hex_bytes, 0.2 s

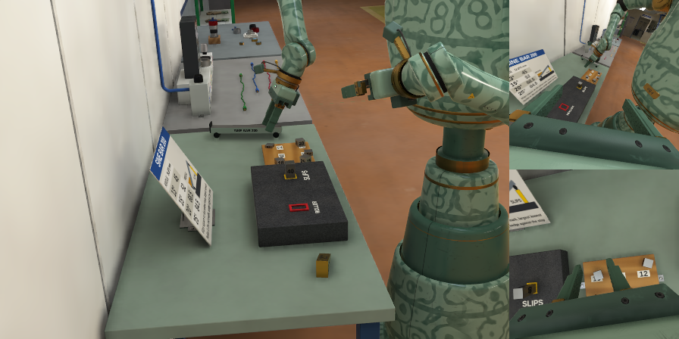R 6 543 1616, -44 90 -6, -14 0 99, 44. L 210 314 1120, -27 34 90, 95 -3 30, 110. Base. Camera 674, -2 39 92, 100 6 0

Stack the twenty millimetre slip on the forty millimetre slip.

66B93A72D81B81F7B6999800800800800800800000800800800
